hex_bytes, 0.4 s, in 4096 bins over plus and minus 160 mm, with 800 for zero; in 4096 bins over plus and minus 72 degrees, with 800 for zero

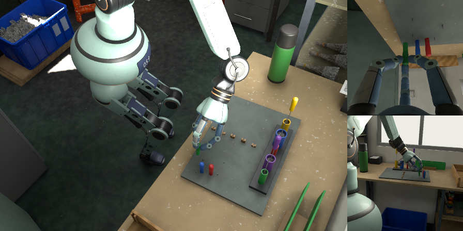R 15 817 491, -43 71 -56, 47 -36 -81, 11, tips 0 -13 146, 12 8 147, -11 6 146. Base. Camera 905, -6 80 59, 100 8 0

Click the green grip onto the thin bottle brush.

7CC8207BE800800800FFF800800800800800800800800800800800800
